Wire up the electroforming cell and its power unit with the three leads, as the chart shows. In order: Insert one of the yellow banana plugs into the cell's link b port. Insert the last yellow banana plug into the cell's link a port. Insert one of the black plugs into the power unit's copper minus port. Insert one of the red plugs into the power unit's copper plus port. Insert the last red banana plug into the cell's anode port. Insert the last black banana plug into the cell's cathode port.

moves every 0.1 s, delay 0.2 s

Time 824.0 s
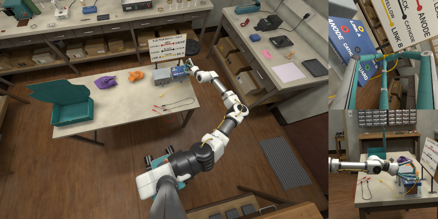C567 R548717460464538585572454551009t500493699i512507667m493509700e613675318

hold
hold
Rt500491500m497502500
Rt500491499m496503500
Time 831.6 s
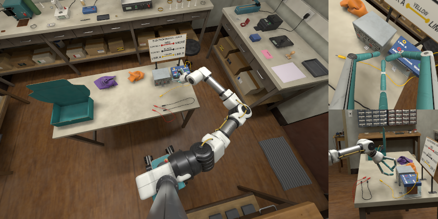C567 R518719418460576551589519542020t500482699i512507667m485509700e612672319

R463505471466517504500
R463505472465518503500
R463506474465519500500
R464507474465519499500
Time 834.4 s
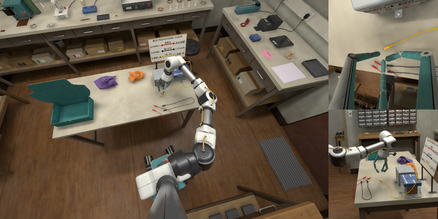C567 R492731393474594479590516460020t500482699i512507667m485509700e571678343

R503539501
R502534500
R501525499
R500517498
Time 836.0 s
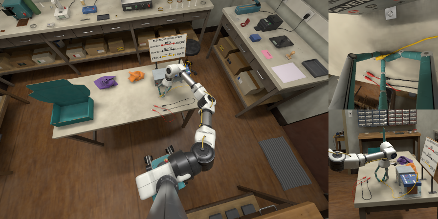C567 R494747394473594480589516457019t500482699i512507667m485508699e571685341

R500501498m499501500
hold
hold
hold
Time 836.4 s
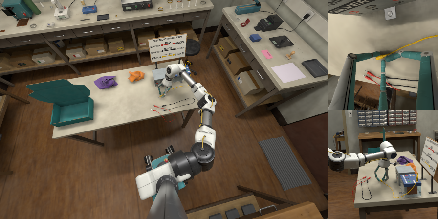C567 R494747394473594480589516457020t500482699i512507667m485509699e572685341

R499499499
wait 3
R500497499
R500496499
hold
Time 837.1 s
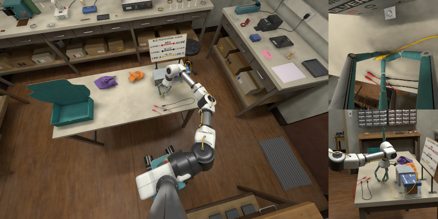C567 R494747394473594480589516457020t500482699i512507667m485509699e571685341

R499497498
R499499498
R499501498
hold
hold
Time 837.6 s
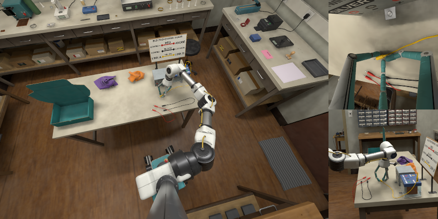C567 R494747394473594480589516457020t500482699i512507667m485509699e572685341

hold
hold
R500497499
R500496499
hold
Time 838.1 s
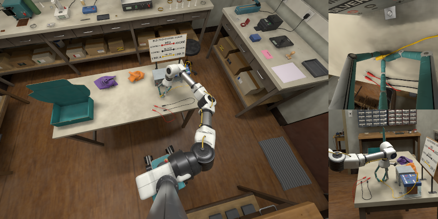C567 R494747394473594480589516457020t500482699i512507667m485509699e571685341

hold
R499499498
R499500498
R499501498
hold
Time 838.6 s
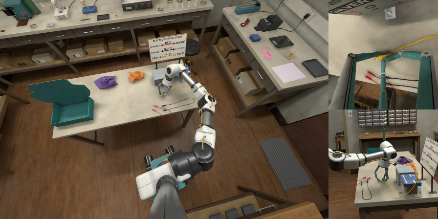C567 R494747394473594480589516457020t500482699i512507667m485509699e572685341

hold
hold
hold
R500497499
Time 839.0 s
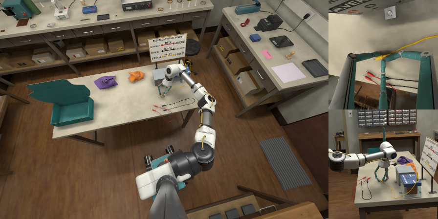C567 R494748394473594480589516457020t500482699i512507667m485509699e571685341

R500496499
R500495499
hold
R499499499
R499501499
hold
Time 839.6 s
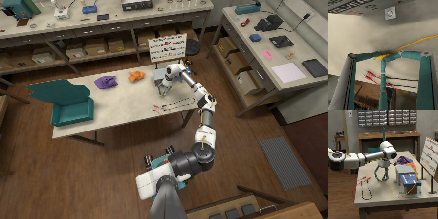C567 R494747394473594480589516457020t500482699i512507667m485509699e572684341

hold
hold
hold
Rt500509500m508495500
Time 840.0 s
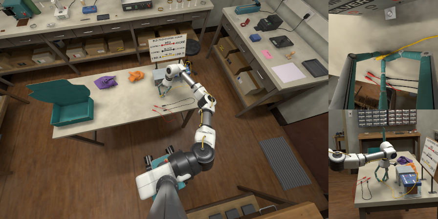C567 R494747394473594480589516457020t500482699i512507667m485509699e571685341

hold
hold
Rt500505500m506496500
Rt500507499m509494499
Rt500510498m511492498
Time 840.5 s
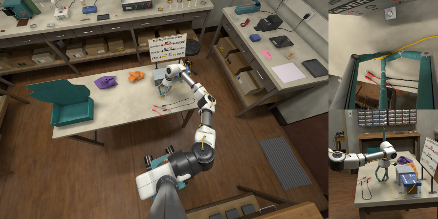C567 R494747394473594480589516457012t500489700i512507667m489507700e571685341

Rt500511497m513490496
R500501499t500512496m514488494
Rt500512494m513487493
hold
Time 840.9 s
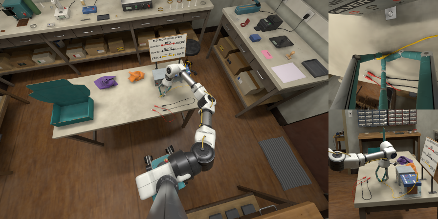C567 R494747394473594480589516457010t500491701i512507667m490507702e571685341

hold
hold
hold
Rt500490500m497502500
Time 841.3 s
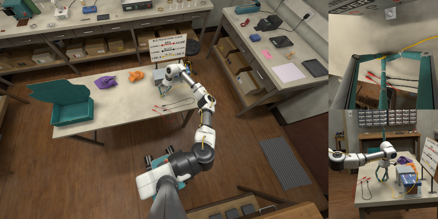C567 R494747394473594480589516457010t500492699i512507667m490507701e571685341

Rt500492499m495503500
Rt500492499m493504500
Rt500496500m493506501
Rt500500501m496505502
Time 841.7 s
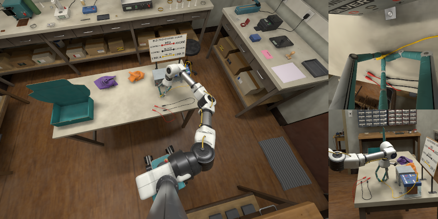C567 R494747394473594480589516457016t500485698i512507667m487508700e571685341

Rt500503501m501503502
Rm506500502
Rm509498502
Rm511497500
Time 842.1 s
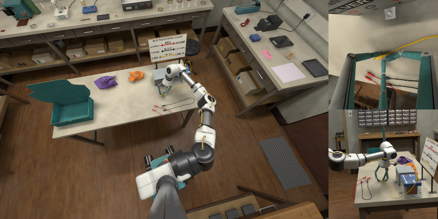C567 R494747394473594480589516457020t500484699i512507667m484511702e571685341

Rm513495498
Rm513494495
Rm508497496
Rm500501497
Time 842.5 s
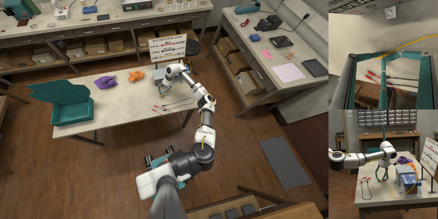C567 R494747395473594479589516457014t500485699i512507667m490507703e571685341

Rt500501500m495504498
Rt500502500m491506500
Rm488508502
Rt500497501m488507501
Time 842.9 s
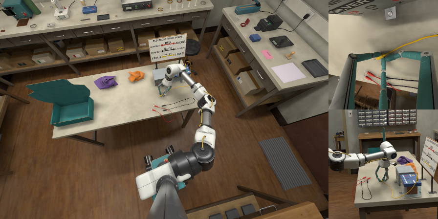C567 R494747394473594479589516457014t500485699i512507667m491507699e571685341

Rm490506499
Rm500499499
Rm506495500
Rt500499500m507494500
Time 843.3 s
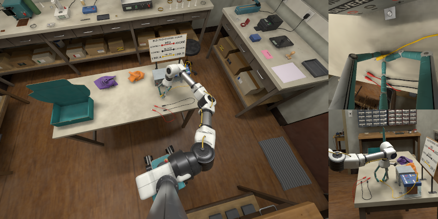C567 R494748394473594480589516457025t500484700i512507667m478515700e571685341

Rm505496500
hold
hold
hold
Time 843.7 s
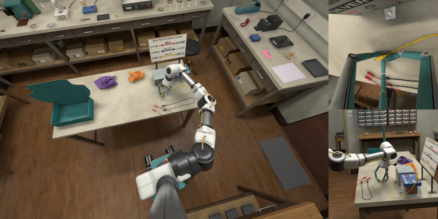C567 R494747394473594480589516457020t500482700i512507667m484510699e571685341

hold
R500497498
R500496499500499500500
R500495499500497500500
R500497500500495500500
R500499500
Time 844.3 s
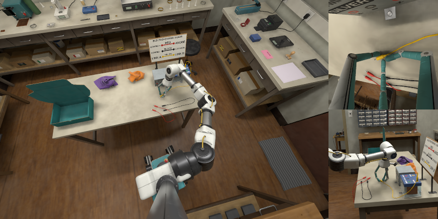C567 R494747394473594479589516457020t500482700i512507667m485509699e571684341

R500501500
hold
R500501499
R500500498
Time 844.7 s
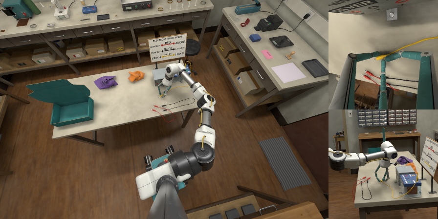C567 R494747395474594478590516461020t500482700i512507667m485509699e570684341

hold
hold
hold
R500497499
R500496499
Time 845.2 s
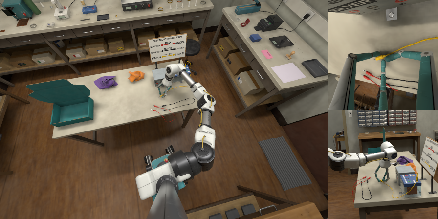C567 R494747394474594478590516461020t500482700i512507667m485509699e570684341

hold
hold
R499499499
R499500499
R499501499
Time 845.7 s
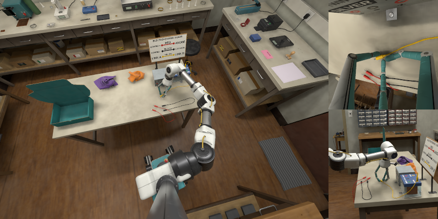C567 R494747395474594478590516461020t500482700i512507667m485509699e570684341

hold
hold
hold
hold
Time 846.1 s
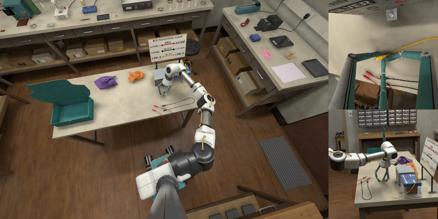C567 R494747395474594478590516461020t500482700i512507667m485509699e570684341

R500497498
R500495498
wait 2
R499499498
R499501499
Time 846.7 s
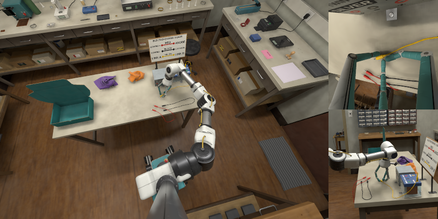C567 R494747395474594478590516461020t500482700i512507667m485509699e570684341

hold
hold
hold
hold
Rt500509500m508495500
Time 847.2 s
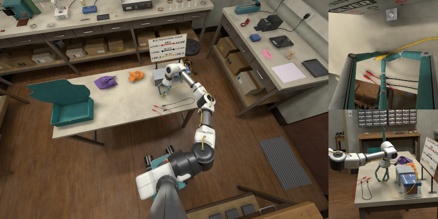C567 R494747395474594478590516461020t500482700i512507667m485509699e570684341

hold
Rm506496500
Rt500505499m505496499
Rt500508498m508494498
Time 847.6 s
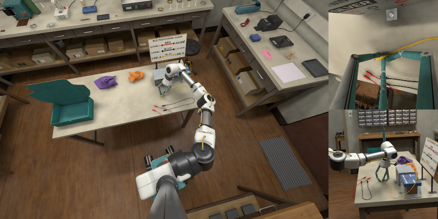C567 R494747395474594478590516461012t500488700i512507667m490507700e570684341

Rt500510497m510491497
Rt500511496m511489496
Rt500512496m512487495
Rt500512496m513485494
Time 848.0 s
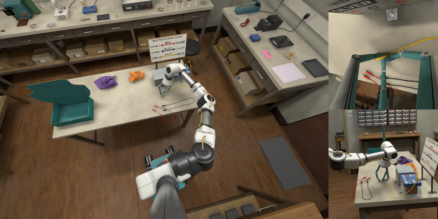C567 R494747395474594478590516461010t500490700i512507667m491507701e570684341

hold
hold
R501491500
R502481503501500500500
R506469508505497502500
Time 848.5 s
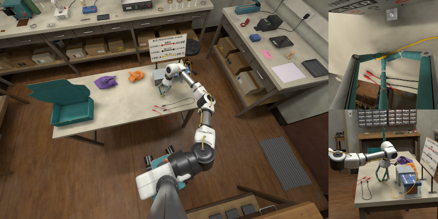C567 R494747395474594478590516461010t500491700i512507667m491507701e570684341

R510460514510494504500
R515457519518489506500
R518458524524485507500
R520461527529482507500
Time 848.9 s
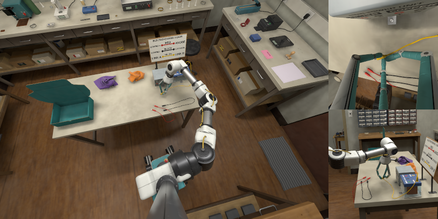C567 R497737399472595485592522467010t500491700i512507667m491507701e574680341

R521464528532480506500
R521468528534480504500
R521470529535480502500
R521473529535481500500
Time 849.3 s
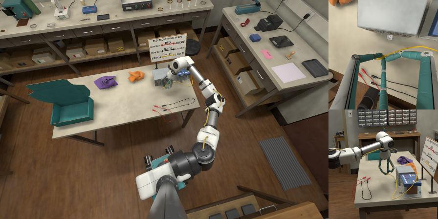C567 R502726409466593509594535495010t500491700i512507667m491507701e586676338

R520475530536481499500
R520477530537481497500
R520479530537482495500
R520481530538483492500
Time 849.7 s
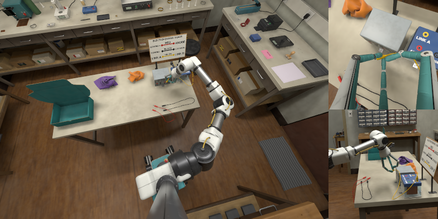C567 R508718421461585535591531526010t500491700i512507667m491507701e596675332

R519483531538485490500
R519485531538486488500
R518487532538488487500
R518490532538489485500
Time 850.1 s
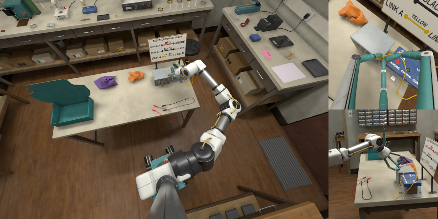C567 R514713431460572557587511548010t500491700i512507667m491507701e603674327

R516493532537490484500
R514498531535492483500
R511502529531495484500
R507507525523497488500
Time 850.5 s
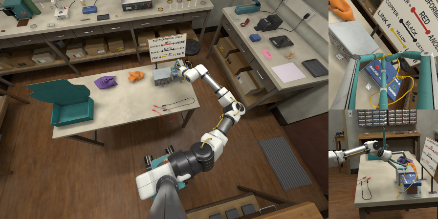C567 R520709445462548579579473555010t500491700i512507667m491507701e608675322

R504510520515498492500
R502508513
hold
hold
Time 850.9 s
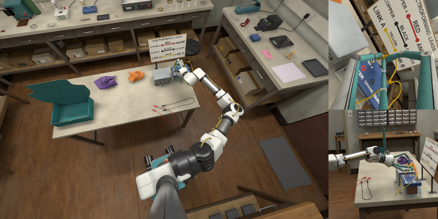C567 R522710453464535586573454550010t500491700i512507667m491507701e607678322

hold
hold
R499502498
R499505498500500499500
R499507498
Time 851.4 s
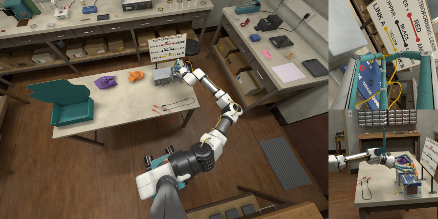C567 R522711453464535587573453549010t500491700i512507667m491507701e606679322

R499508499
R499507499
R499506498
R498505498
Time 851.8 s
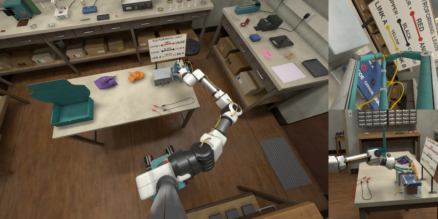C567 R522714454464535586573452550010t500491700i512507667m491507701e606680322

R498505498
hold
R499502498
hold
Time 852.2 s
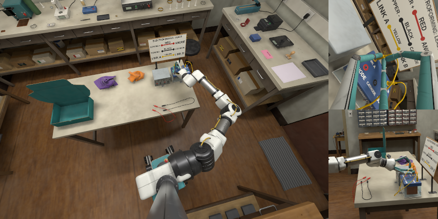C567 R522716454464535587573452549010t500492700i512507667m491508701e606681323

hold
R500501498
R499502498
hold
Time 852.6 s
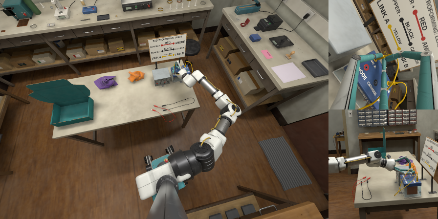C567 R522716454464535587573452549009t500492700i512507667m491508701e606681323

R499502498
hold
hold
hold
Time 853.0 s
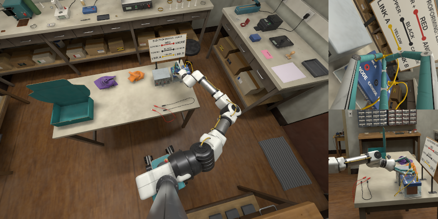C567 R522716454464535587573452549009t500492700i512507667m491508701e606681323

R499499500497500499500
R498498501493500497500
R498498502491500496500
R498498502490500496500e493487511
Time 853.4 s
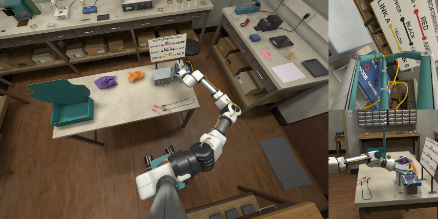C567 R522717454464537586572453550009t500492700i512507667m491508701e605680323

R498498501
R499499500495500498500
hold
R499500499
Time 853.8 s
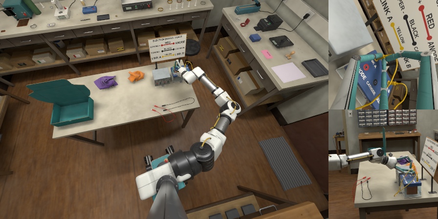C567 R522716454466545582571455554009t500492700i512507667m491508701e604677326

hold
hold
R500501498503500501500
R500502497506500502500
R501503495509500504500
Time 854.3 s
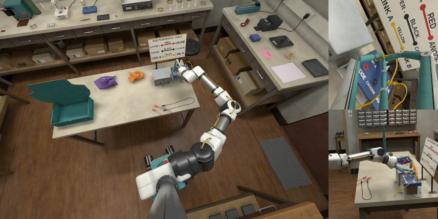C567 R522716454466546582571455555009t500492700i512507667m491508701e604677326

R501503495510500504500
R500503495508500503500
hold
hold
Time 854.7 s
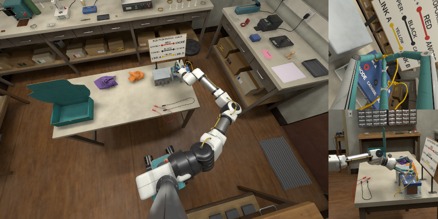C567 R522716454464538585572453551009t500492699i512507667m491508701e606679323

hold
hold
hold
Rt500491500m497502500
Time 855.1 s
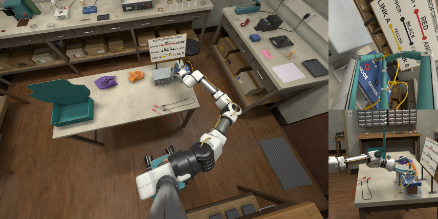C567 R522717454464535587573452549009t500492699i512507667m492508701e606680323

Rt500491499m496503500
Rt500492499m494503500
Rt500496500m496501500
Rt500500501m499498499
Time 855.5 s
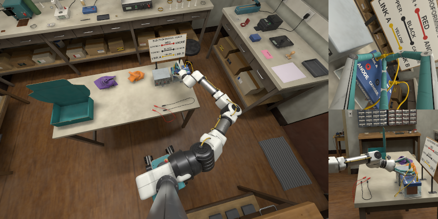C567 R522717453464535586573453549018t500483699i512507667m488511701e606680322

Rt500502501
Rm500498499
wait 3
R500495499
R500492500
R499489501
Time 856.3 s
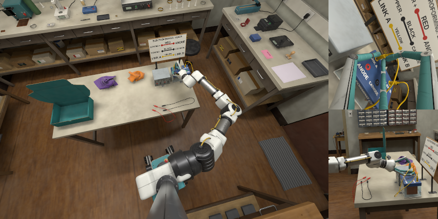C567 R522717453464535587573452549017t500484699i512507667m487508700e606680322

R499489501500500501500
R499491500
hold
hold
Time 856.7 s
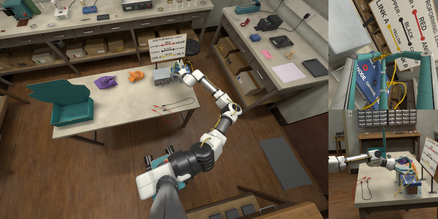C567 R522715454464535587573453549017t500484699i512507667m487508700e606679323

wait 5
R498498498
hold
hold
hold
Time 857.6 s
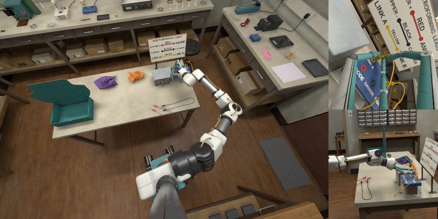C567 R522714454464535586573453549017t500484699i512507667m487508700e606679323

hold
Rt500509500m508495500
hold
hold
Rt500506499m506496498
